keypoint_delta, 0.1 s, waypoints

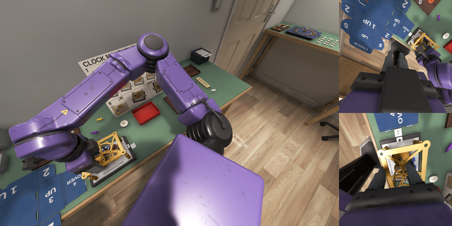R -259 427 98, 0 100 0, -58 0 82, 56. L -385 212 -23, 0 100 0, 52 1 86, 18. Base. Head -59 54. Camera 528, 0 81 59, 100 0 0

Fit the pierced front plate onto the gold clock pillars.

R501510500494499509505499492 L500500499500500502501500502 B500500501 E504499
